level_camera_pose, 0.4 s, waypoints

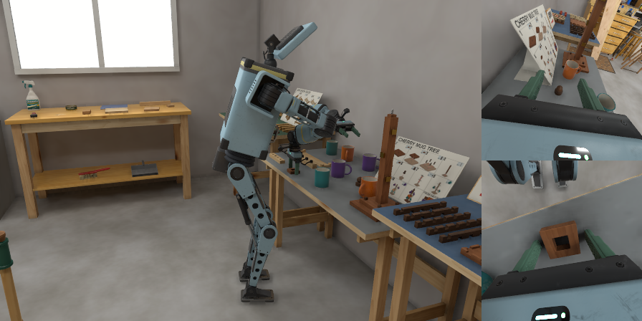R 313 692 2044, -1 100 0, -24 0 97, 85. L 620 460 1973, 29 31 -91, -95 -1 -31, 66. Base. Camera 706, 0 29 96, 100 0 0
R578673761499600500476500597085 L655615743529531409405499469066 B500500500

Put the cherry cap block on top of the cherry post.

R578673761499600500475500597049 L655615743529531410405499469066 B501500500
